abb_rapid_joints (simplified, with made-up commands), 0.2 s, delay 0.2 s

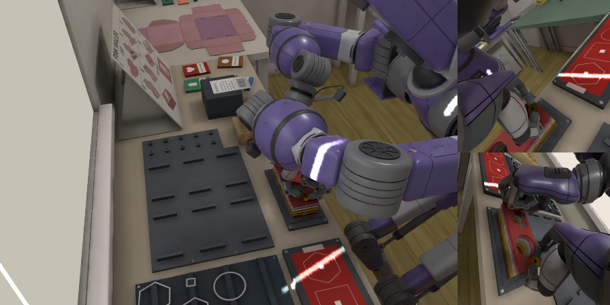R joints 127 53 -80 143 66 -74 45, 417 -71 52, 10 -9 -99, 70 71 0, 7, tips 18 32 106, 18 62 108, 7 45 63, -10 43 56. L joints 142 18 -103 96 129 -107 -126, 414 64 52, 5 7 -100, 91 -41 2, 7, tips 18 -32 106, 18 -62 108, 6 -46 63, -10 -43 56. Torso joints 249. Base. Camera 666 669 717, -12 -77 -63, -98 21 -7
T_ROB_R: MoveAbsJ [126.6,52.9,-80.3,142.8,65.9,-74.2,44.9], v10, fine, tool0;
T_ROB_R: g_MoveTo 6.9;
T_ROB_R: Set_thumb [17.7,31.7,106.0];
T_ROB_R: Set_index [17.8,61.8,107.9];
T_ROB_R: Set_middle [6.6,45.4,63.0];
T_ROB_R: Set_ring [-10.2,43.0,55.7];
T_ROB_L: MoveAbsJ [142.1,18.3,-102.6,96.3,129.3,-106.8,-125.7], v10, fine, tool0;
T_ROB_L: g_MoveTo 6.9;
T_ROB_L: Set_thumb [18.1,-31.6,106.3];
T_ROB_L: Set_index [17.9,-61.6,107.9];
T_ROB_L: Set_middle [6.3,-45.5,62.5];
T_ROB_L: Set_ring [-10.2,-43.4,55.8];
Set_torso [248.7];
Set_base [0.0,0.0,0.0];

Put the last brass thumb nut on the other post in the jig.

T_ROB_R: MoveAbsJ [126.5,52.9,-80.2,142.6,66.1,-74.1,44.6], v10, fine, tool0;
T_ROB_R: g_MoveTo 7.4;
T_ROB_R: Set_thumb [17.7,30.6,106.1];
T_ROB_R: Set_index [17.8,62.2,108.8];
T_ROB_R: Set_middle [6.6,45.5,62.8];
T_ROB_R: Set_ring [-10.2,43.2,55.2];
T_ROB_L: MoveAbsJ [142.0,18.3,-102.4,96.1,129.2,-107.0,-125.7], v10, fine, tool0;
T_ROB_L: g_MoveTo 7.3;
T_ROB_L: Set_thumb [18.1,-30.6,106.3];
T_ROB_L: Set_index [17.9,-62.7,107.8];
T_ROB_L: Set_middle [6.4,-45.6,62.6];
T_ROB_L: Set_ring [-10.2,-43.5,55.8];
Set_base [0.2,0.0,0.0];
